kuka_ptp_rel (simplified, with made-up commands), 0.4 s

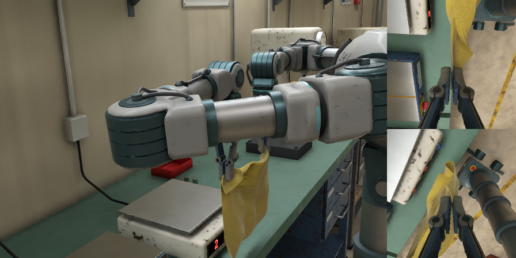R joints 89 35 -88 131 90 -91 152, 320 -86 274, 0 1 -100, -83 -55 -1, 3. L joints 85 45 -82 135 90 -95 0, 320 136 278, 1 -1 -100, -100 1 -1, 3. Torso joints 509. Base. Camera -74 885 622, 52 -81 -27, -85 -53 -4

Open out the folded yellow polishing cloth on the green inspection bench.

R: PTP_REL {A1 -0.19, A2 0.00, A3 0.11, A4 6.26, A5 -0.06, A6 -0.24, A7 14.35}
R: GRIP(0.3)
L: PTP_REL {A1 -0.37, A2 1.10, A3 0.31, A4 5.31, A5 0.40, A6 -0.09, A7 4.21}
L: GRIP(0.0)
